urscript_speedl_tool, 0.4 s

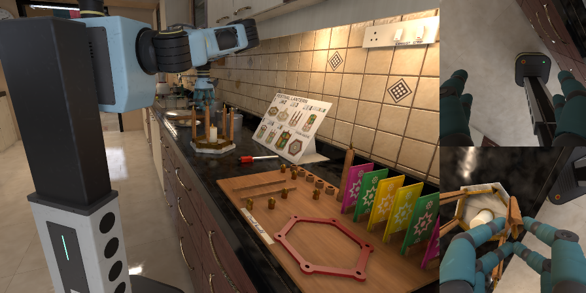R -70 187 1110, 1 100 -1, -71 0 -71, 15, tips 18 -14 130, 19 18 131, -19 5 127, -19 -6 127. L -479 56 1122, 0 100 0, 94 0 -33, 112, tips 19 66 131, 19 -66 131, -19 -66 131, -19 66 131. Base. Camera 415, 0 32 95, 100 -1 0

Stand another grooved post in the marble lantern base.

speedl(in_tool([-0.072, 0.003, -0.001, -0.01, 0.00, -0.10]), a=5) # right
rq_move(253) # right
set_thumb([0.000, -0.004, 0.002]) # right
set_index([0.000, 0.000, 0.000]) # right
set_middle([0.000, 0.000, 0.000]) # right
set_ring([0.000, 0.000, 0.000]) # right
speedl(in_tool([0.000, -0.002, 0.001, 0.00, 0.00, 0.00]), a=5) # left
rq_move(0) # left
set_thumb([0.000, 0.000, 0.000]) # left
set_index([0.000, 0.000, 0.000]) # left
set_middle([0.000, 0.000, 0.000]) # left
set_ring([0.000, 0.000, 0.000]) # left
set_base([0.000, 0.000, 0.000])
